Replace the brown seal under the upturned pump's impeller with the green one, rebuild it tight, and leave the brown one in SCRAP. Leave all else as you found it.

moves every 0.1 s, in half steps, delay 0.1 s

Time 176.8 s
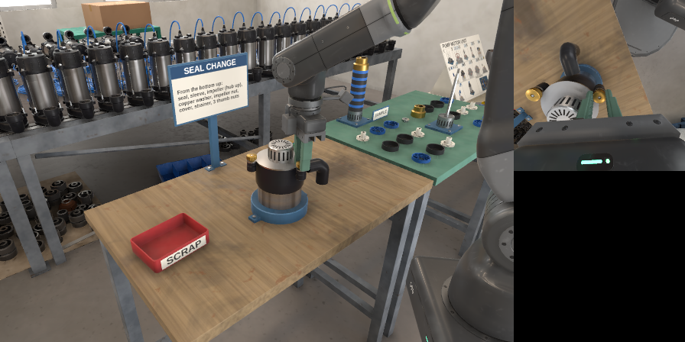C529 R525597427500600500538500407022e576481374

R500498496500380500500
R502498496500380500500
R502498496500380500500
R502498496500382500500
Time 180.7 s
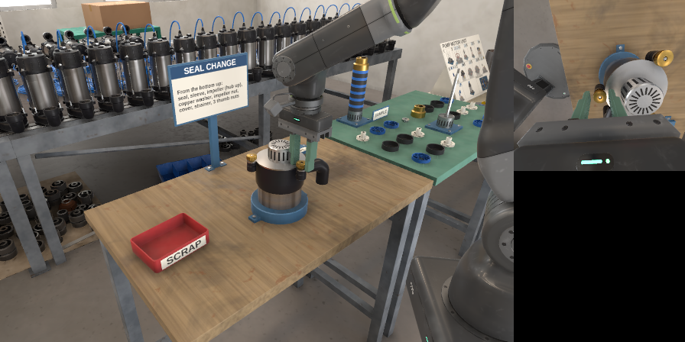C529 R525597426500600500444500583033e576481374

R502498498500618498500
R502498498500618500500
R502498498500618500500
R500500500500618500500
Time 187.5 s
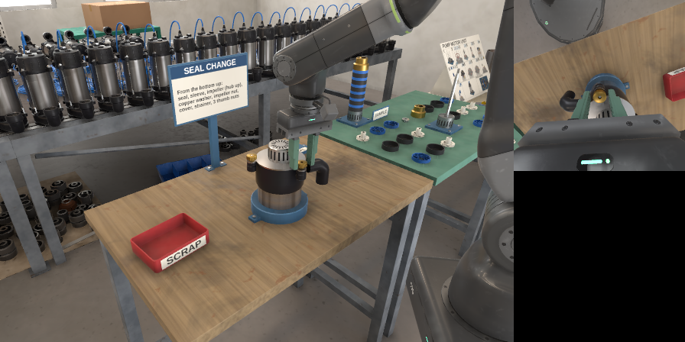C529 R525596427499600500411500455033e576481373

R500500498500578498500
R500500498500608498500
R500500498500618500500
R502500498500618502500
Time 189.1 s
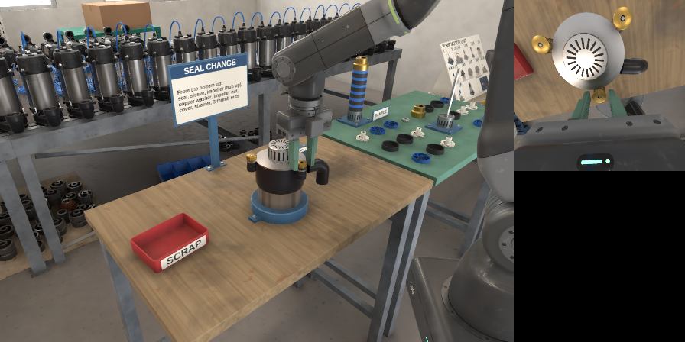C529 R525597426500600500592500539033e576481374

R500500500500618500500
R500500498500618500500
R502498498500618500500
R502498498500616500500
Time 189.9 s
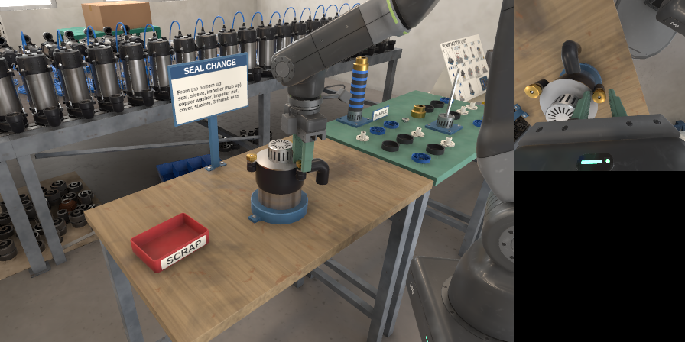C529 R525597426500600500522500403033e576481374

R502500498500540500500
hold
R500498498
hold
hold
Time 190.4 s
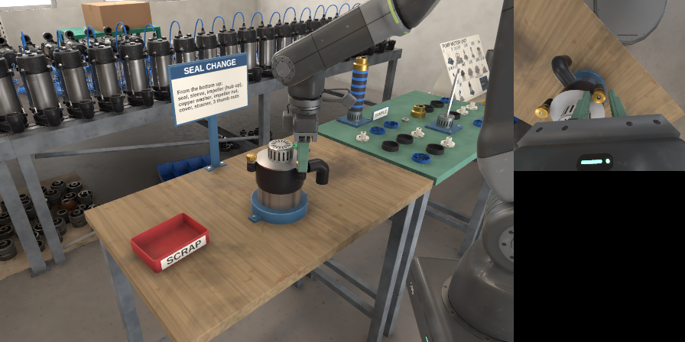C529 R525597426500600500494500400033e576481374

R500500500500500502467
hold
R502498498500500500500
hold
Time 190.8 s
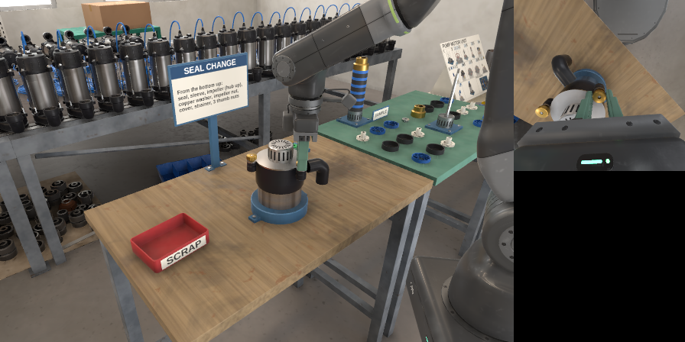C529 R525597427500600500494500400023e576481374

R502498498500490500500
R502498498500448500500
R502498498500404500500
R502498498500386500500
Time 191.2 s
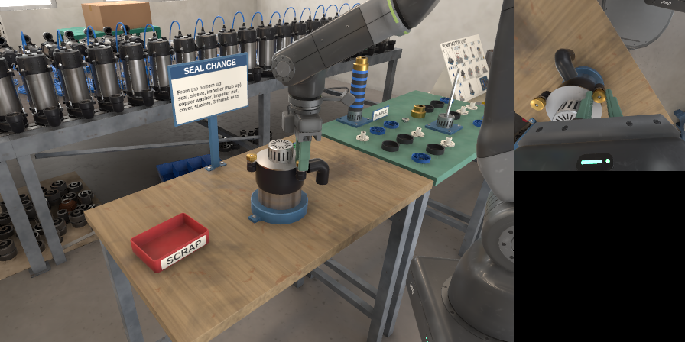C529 R525597427500600500520500402023e576481374

R502498498500382500500
R502498498500382500500
R502498498500382500500
R502498498500382500500
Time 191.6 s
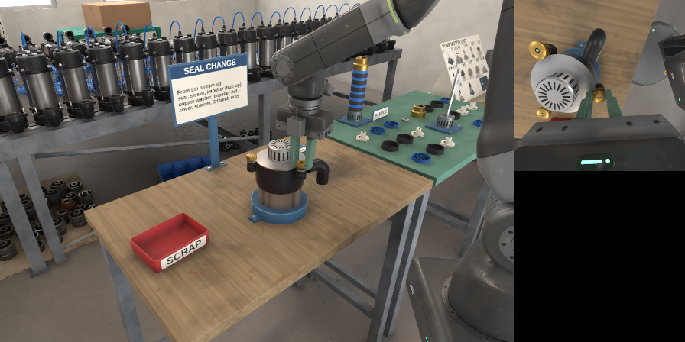C529 R525597426500600500588500452023e576481374

R502498498500382500500
R502498498500382500500
R502498498500382502500
R502498498500382502500
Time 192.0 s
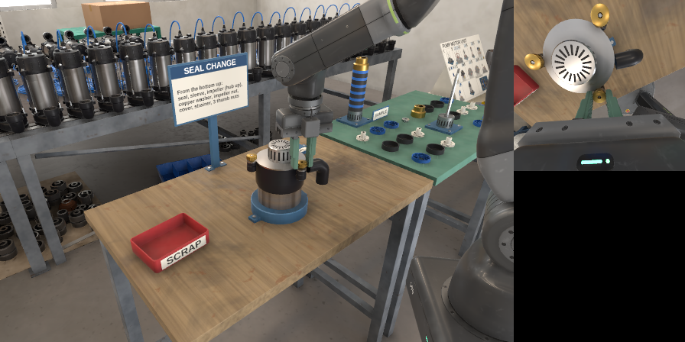C529 R525597426500600500593500536023e576481374

R500498498500382500500
R500498498500382500500
R500498498500382502500
R500498498500382502500
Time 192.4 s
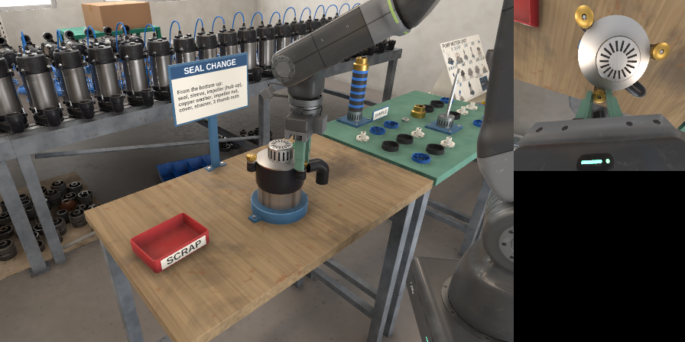C529 R525597427500600500532500595023e576481374

R500498498500382500500
R500498498500382500500
R500498498500382500500
R500498498500382500500
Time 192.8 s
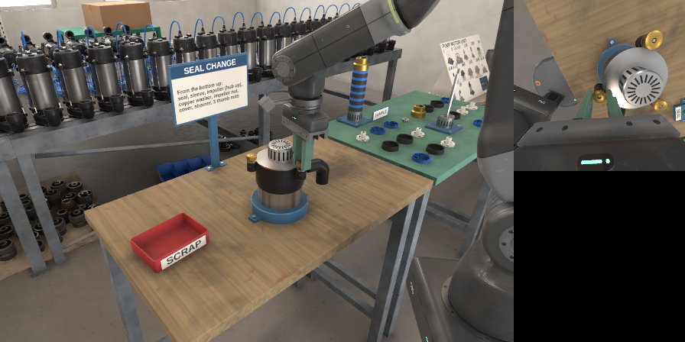C529 R525596427500600500448500586023e576481374

R500498496500382500500
R502498496500382500500
R502498496500382500500
R502498496500382500500
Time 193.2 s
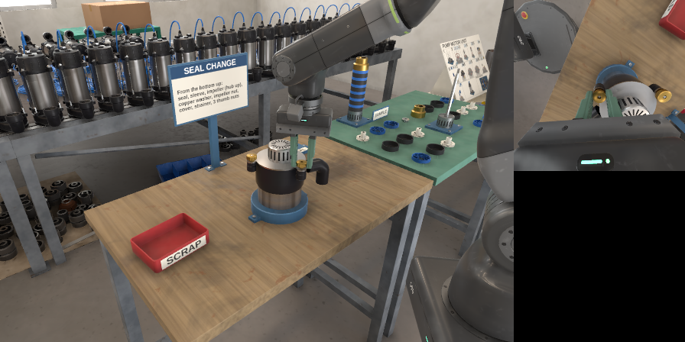C529 R525596427500600500401500515023e576481374

R502498496500394500500
R502498496500436500500
R502498496500476500500
hold
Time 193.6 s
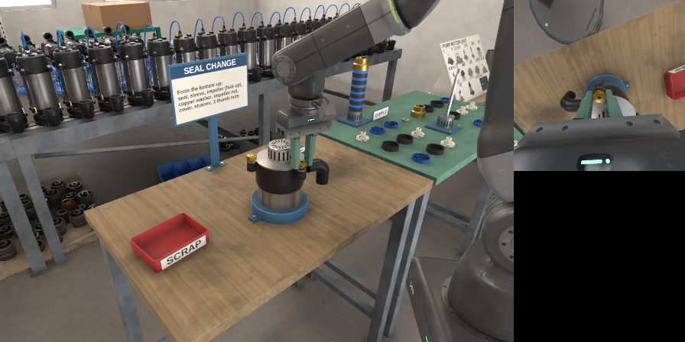C529 R525596427500600500410500456023e576481373

hold
R502498496500502500510
hold
hold
hold
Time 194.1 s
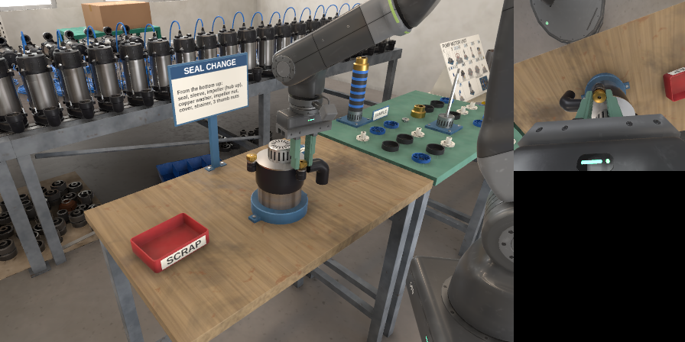C529 R525596427500600500411500455032e576481374

R502498498500512500500
R500500500500554500500
R500500500500596500500
R500500500500614500500
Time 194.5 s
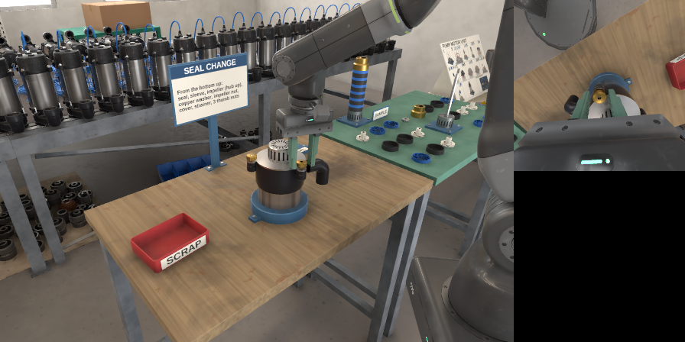C529 R525596426500600500402500480033e576481373

R502498498500616500500
R502498498500618500500
R502498498500618500500
R500500498500618500500
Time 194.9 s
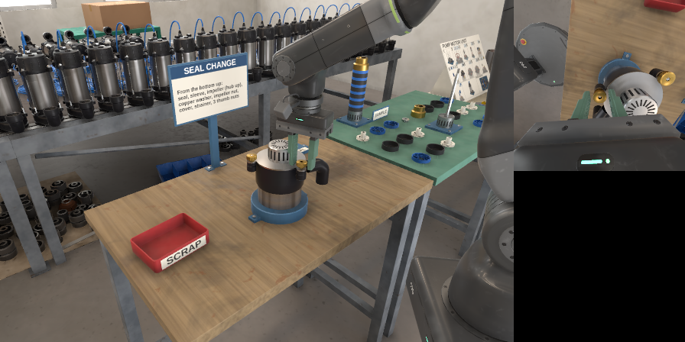C529 R525596426500600500421500562033e576481373

R500500498500618500500
R500500500500618500500
R502498500500618500500
R502498498500618500500
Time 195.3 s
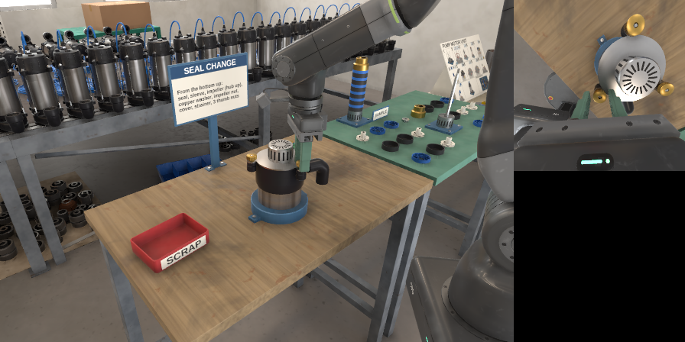C529 R525596426500600500497500600033e576481374

R500498498500618500500
R500500498500618500500
R500500500500618500500
R502500498500618500500
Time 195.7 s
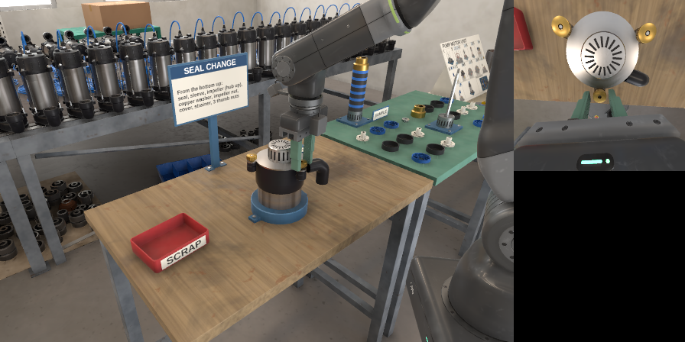C529 R525596426500600500575500567033e576481374

R502498498500618500500
R500498498500618500500
R500498500500618500500
R500500500500618500500
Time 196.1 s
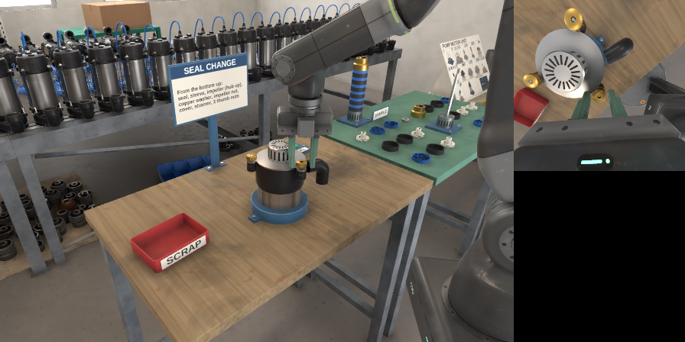C529 R525596426500600500599500486033e576481374

R502500498500618500500
R502498498500618500500
R500498498502618500500
R500498500502618500500
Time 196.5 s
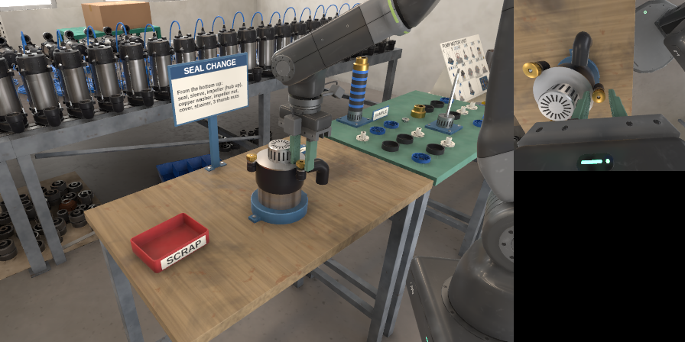C529 R525596426500600499552499415033e576481374

R500500500500606500500
R502500498500564500500
R502500498500522500500
hold
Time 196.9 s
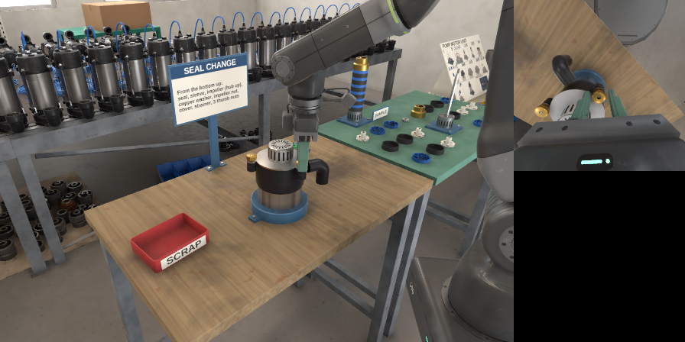C529 R525596426500600500494500400033e576481374

hold
R500498498500500500466
hold
hold
hold
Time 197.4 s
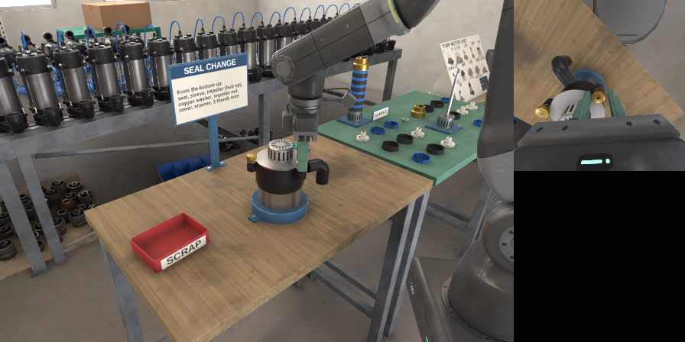C529 R525596427500600500494500400023e576481374

R500500498500488500500
R500500498500446502500
R500498498500406502500
R500498498500386500500
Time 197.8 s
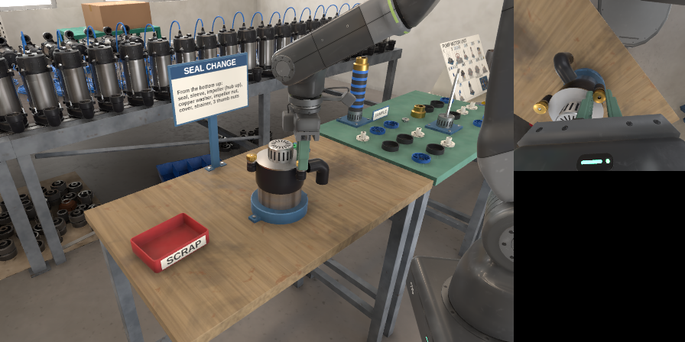C529 R525596427500600500510500401022e576481374

R500498498500382500500
R500498496500382500500
R500498496500382500500
R500498496500382500500
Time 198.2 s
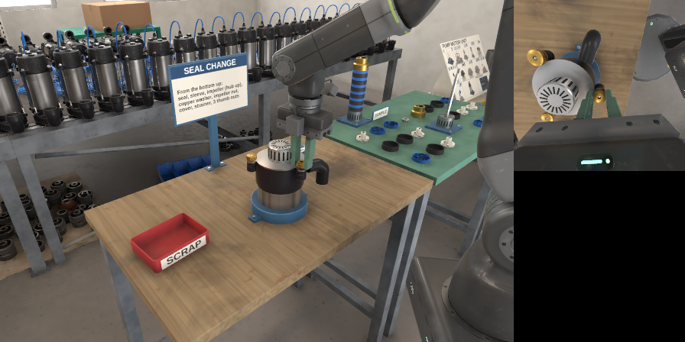C529 R525596427500600500582500443022e576481374

R500498496500382500500
R502498496500382500500
R502498496500382500500
R502496496500382500500
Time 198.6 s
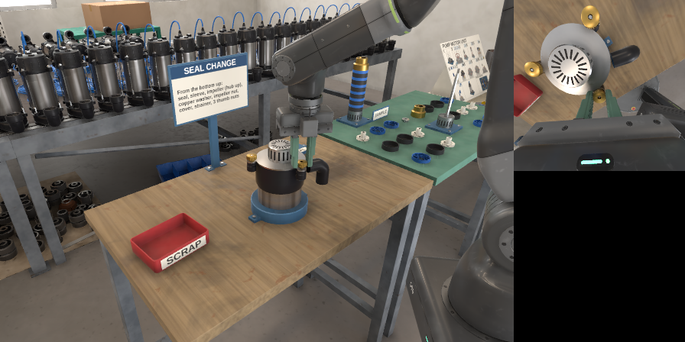C529 R525596427500600500597500526022e576481373

R502496496500382500500
R502496496500382500500
R502496496500382500500
R502496496500382500500
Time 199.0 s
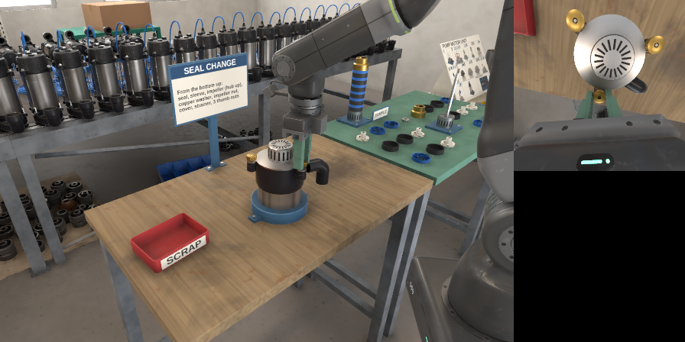C529 R525596427500600500542500591022e576481373

R502496496500382500500
R502496498500382500500
R502496498500382500500
R502496498500382500500
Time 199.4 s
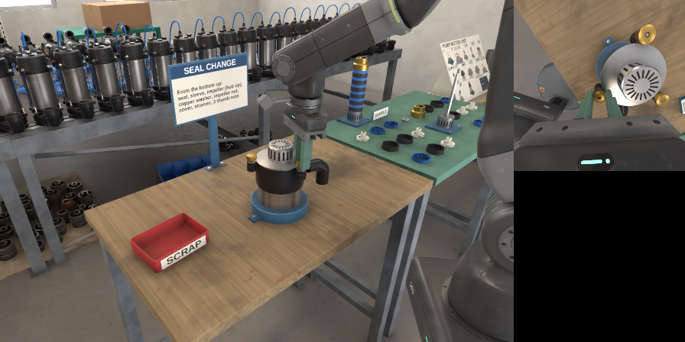C529 R525596427500600500458500591022e576481373

R502494498500382500500
R502494498500382500500
R502494498500382500500
R500498498500382500500
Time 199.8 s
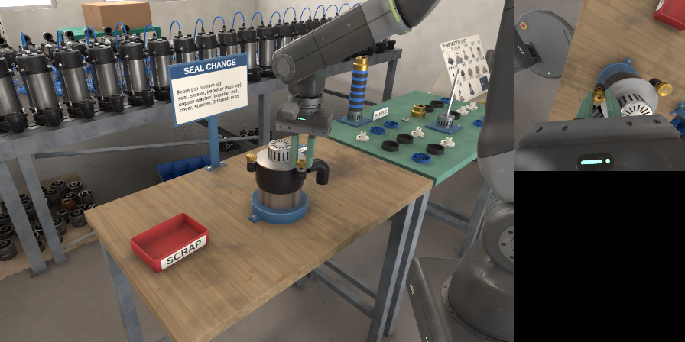C529 R525596426500600500403500526022e576481373

R500500498500394500500
R500500498500436500500
R502498498500476500500
hold
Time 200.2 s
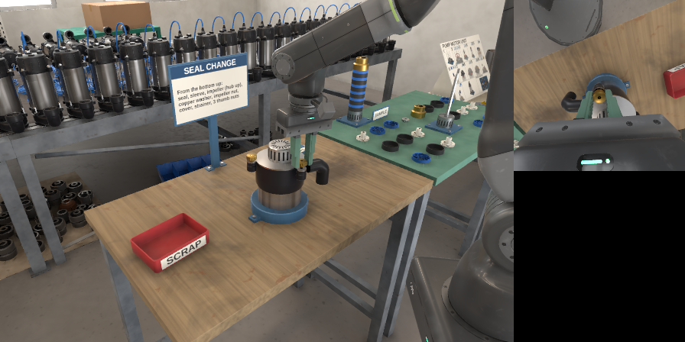C529 R525596426500600500410500457022e576481373

hold
R500480498500506500500
R494464492500512500500
R480468476500528500500
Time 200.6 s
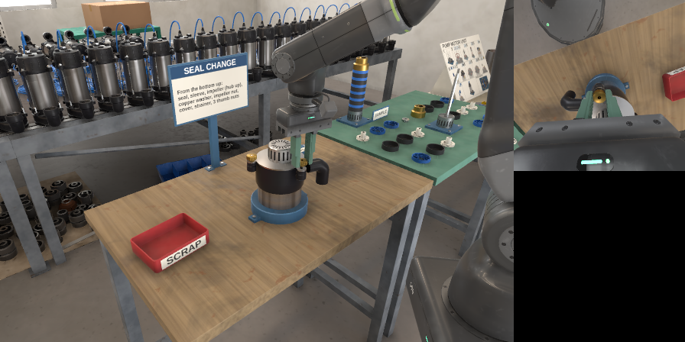C529 R525594426500600500410500456022e577481373

R463488457500546500500
R441510439500566500500
R427528425500582500500
R421544417500590500500
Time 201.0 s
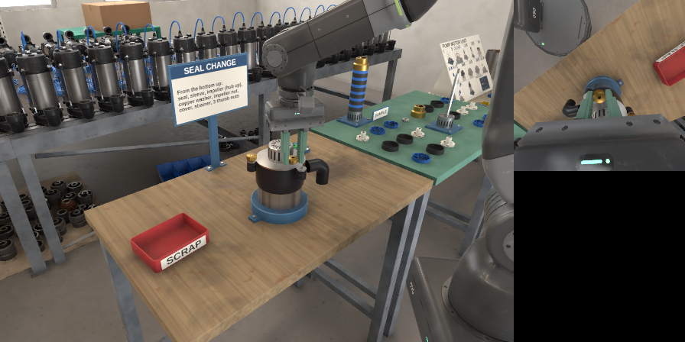C529 R517591418500600500401500487022e576480370

R421552415500594502500
R421558415500596502500
R423562417500596502500
R425568421498596500500
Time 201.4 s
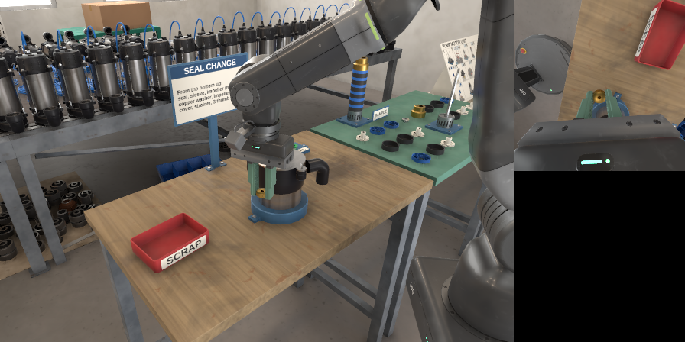C529 R500602400500600500415500553022e563484367

R427572423498596502500
R433576429500594502500
R443576439500586500500
R463570459498566500500
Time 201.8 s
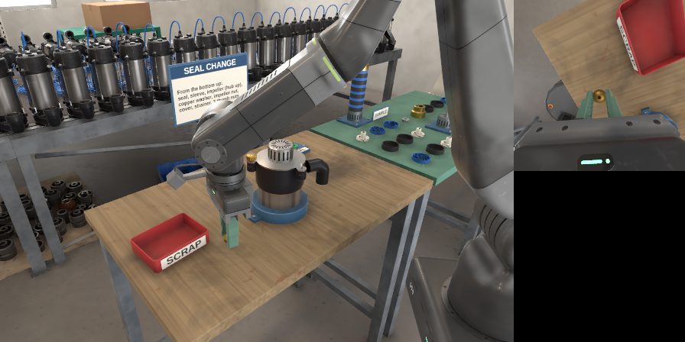C529 R485617384500600500469500595022e546492362

R480558478498544502500
R494540492500522502500
R500524498
R502512502
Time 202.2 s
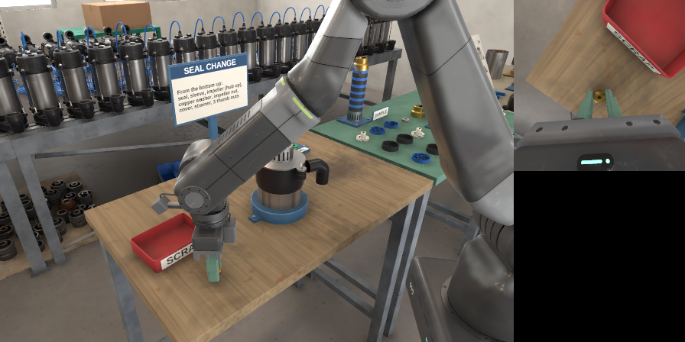C529 R479630378500600500504500600022e535500359

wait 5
R502498500
hold
hold
R502500500
R502504500
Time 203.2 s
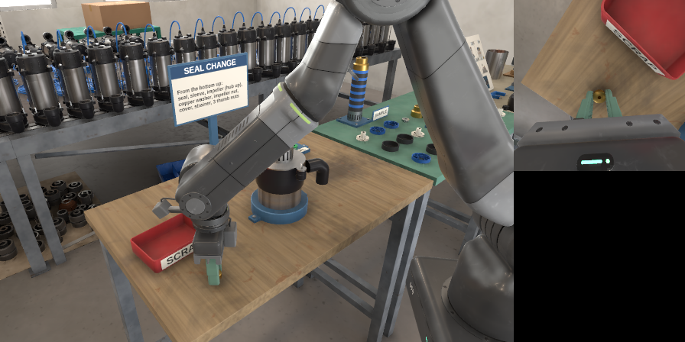C529 R479631378500600500504500600022e534501359

R502508500
R502508500
R502508500
R502498500
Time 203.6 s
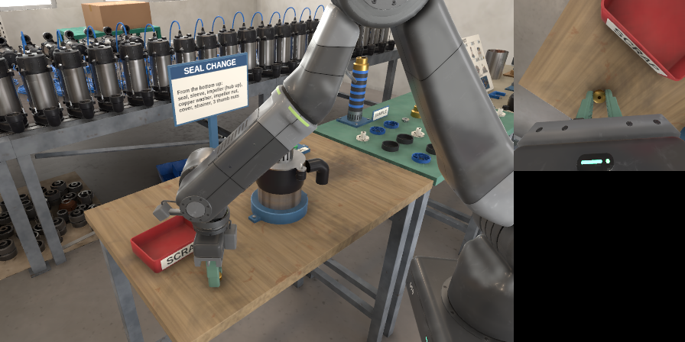C529 R479633378500600500504500600022e533501359

hold
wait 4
R500498500500500500514
hold
hold
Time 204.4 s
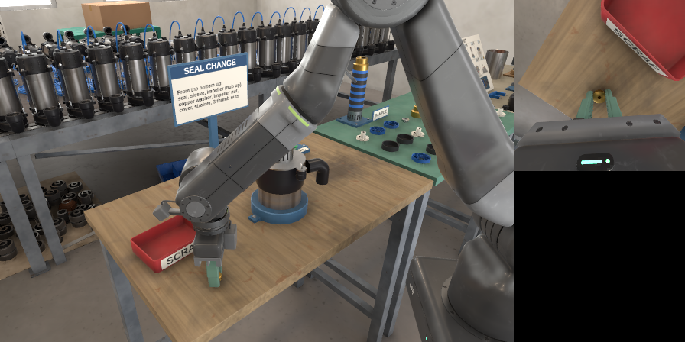C529 R479633378500600500504500600022e533501359

hold
R502498500500502500500
R504482502500508500500
R506462506500516500500
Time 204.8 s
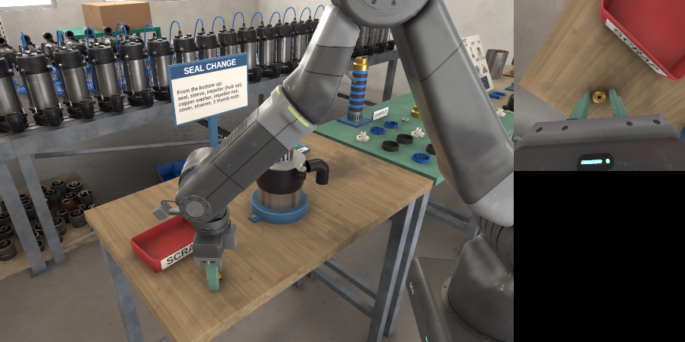C529 R479633378500600500506500600036e533501359

R514440524500542502500
R525426544500568500500
R535418563500588500500
R539416573500596500500
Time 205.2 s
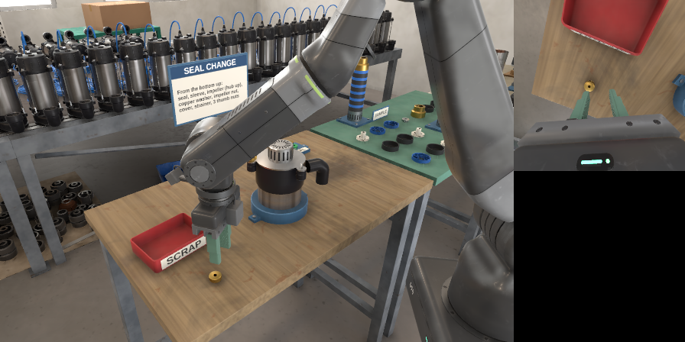C529 R483619385500600500542500591036e542495362

R543416579500600500500
R545420581500600500500
R547424583500600500500
R549428587500600498500
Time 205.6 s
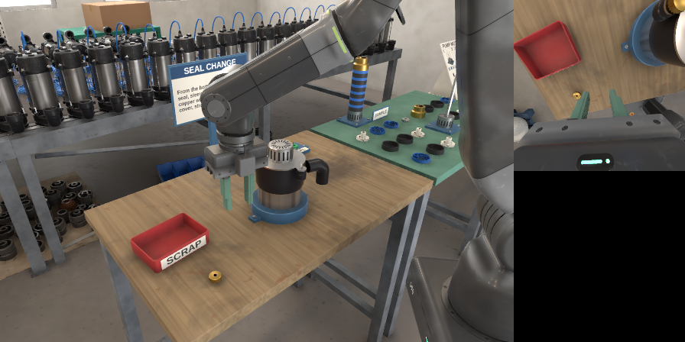C529 R492602402499600500592501539036e556487367

R549430589500600498500
R549434589500600498500
R550440593502600500500
R552446595502600500500
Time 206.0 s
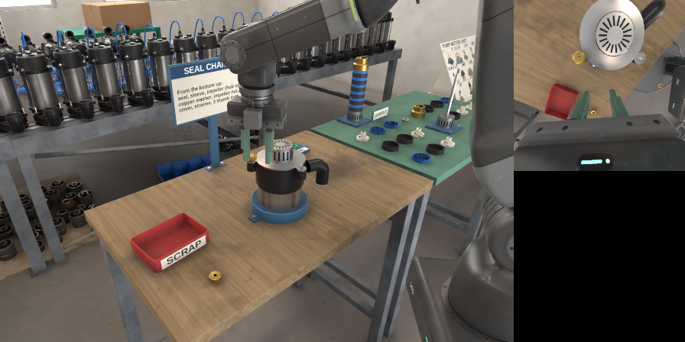C529 R502587421500600499594500466036e566484372

R554454597500600500500
R554464599500600500500
R552488595502594498500
R547512585502586498500
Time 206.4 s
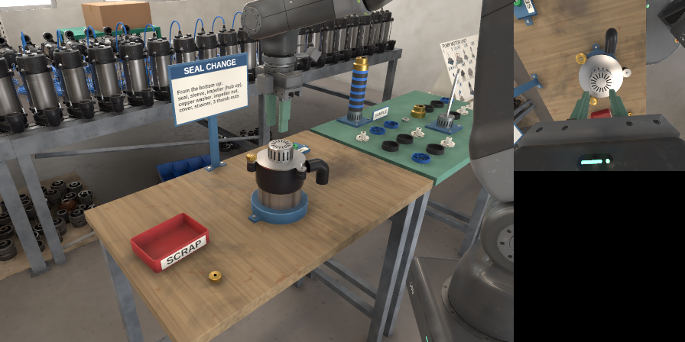C529 R513578443499600499546500411036e571483379

R535540565500580500500
R525562544500574500500
R514568522502558498500
R506558508502540498500
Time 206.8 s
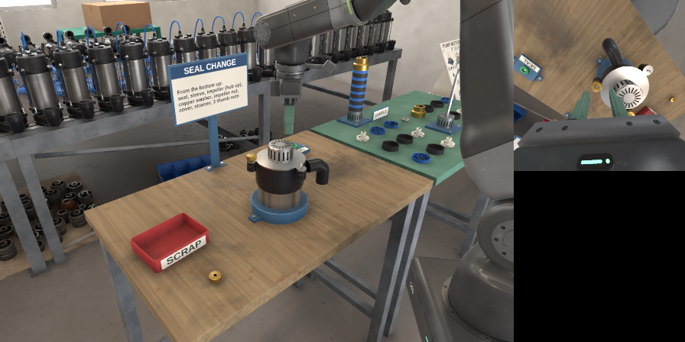C529 R520589456500600499490499400036e568487388

R502542498502522500500
R502528496
R502512496
hold
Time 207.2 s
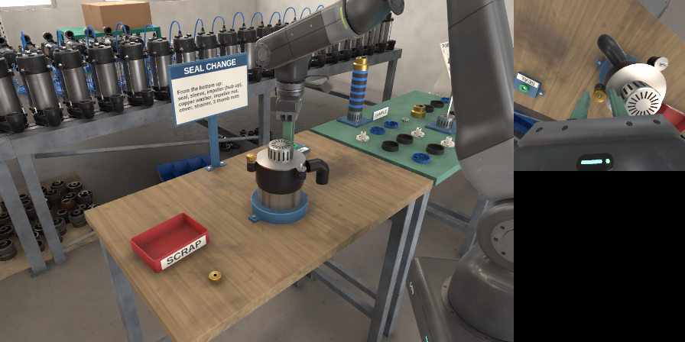C529 R520597456500600500476500403036e565489391

R500498498
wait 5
R502498496
hold
hold
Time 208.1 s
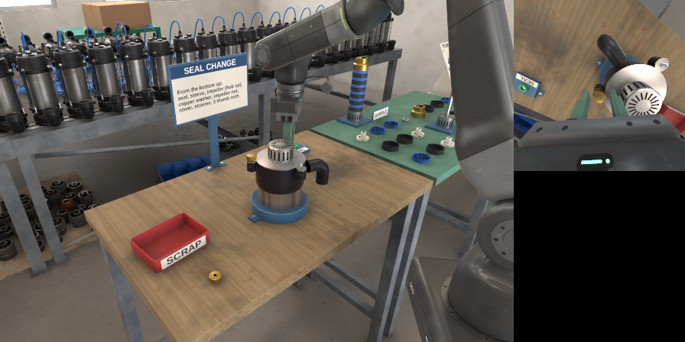C529 R520597456500600500477500403036e565489391

R500500498
R500500498500500500464
hold
hold
hold
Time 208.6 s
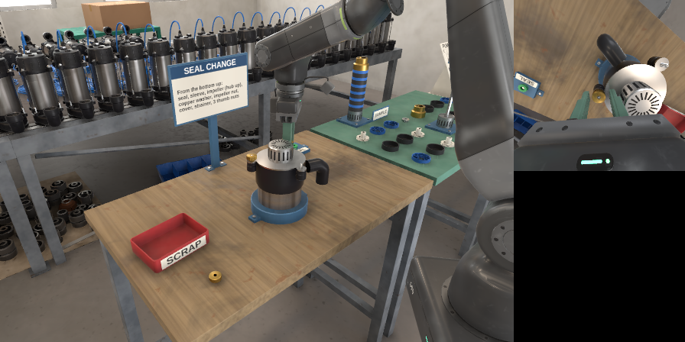C529 R520597456500600500477500403034e565489391

hold
hold
R502498496500478500500
R502498496500432500500
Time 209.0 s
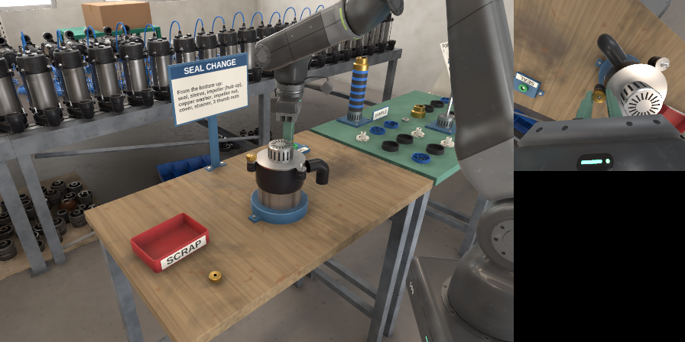C529 R520597456500600500478500402023e565489391

R502498496500396500500
R502498496500382500500
R502498496500382500500
R500498496500382500500
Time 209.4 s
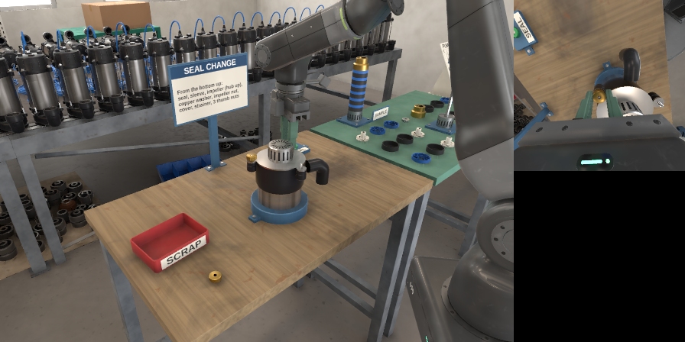C529 R520597456500600500550500413023e565489391

R500498496500380500500
R500498496500380500500
R500498496500382500500
R500498498500382500500
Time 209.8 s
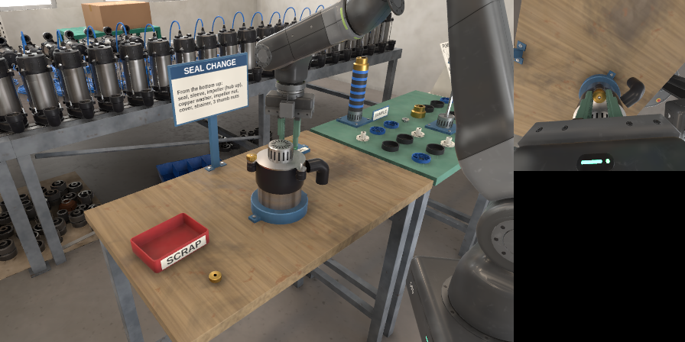C529 R520597456500600500598500482023e565489391

R500498498500380500500
R500498498500380500500
R500498496500380500500
R500498496500382500500
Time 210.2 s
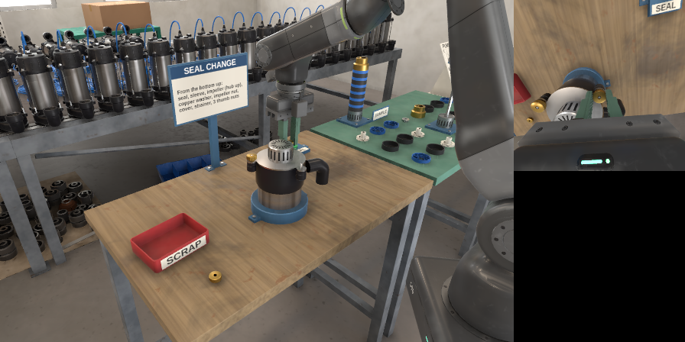C529 R520597456500600500577500564023e565489391

R500498496500382500500
R500498496500380500500
R500498496500380500500
R500498496500382500500
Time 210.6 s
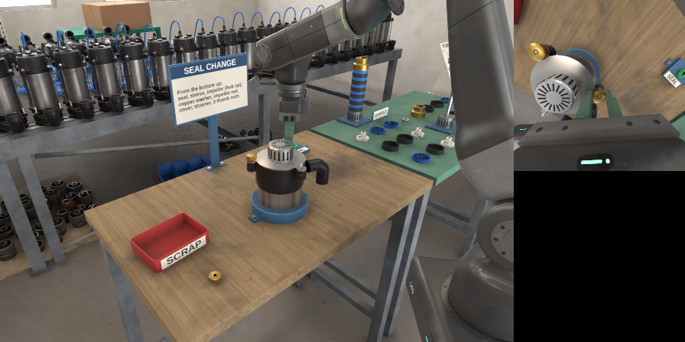C529 R520597456500600500500500600023e565489391

R500498496500382500500
R500498496500380500500
R500498496500380500500
R500498496500382500500
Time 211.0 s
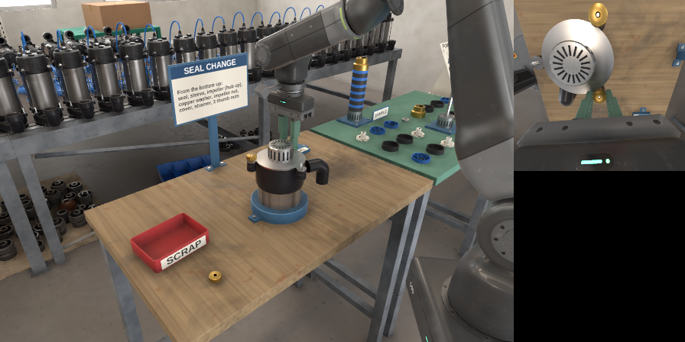C529 R520597456500600500424500564023e565489391

R500498496500382500500
R500498496500380502500
R500498496500402502500
R500498496500448500500
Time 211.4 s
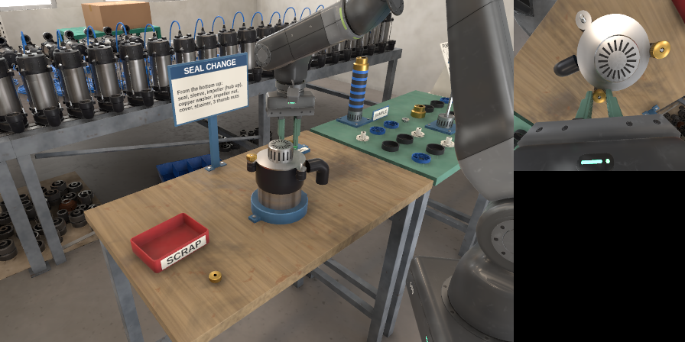C529 R520597456500600500401500485023e565489391

hold
hold
R502498498
hold
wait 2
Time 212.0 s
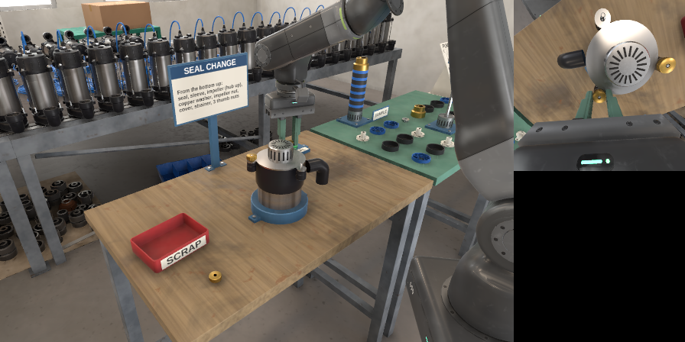C529 R520597456500600500404500471023e565489391

R500498498500500500510
hold
hold
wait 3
R502498498500502500500
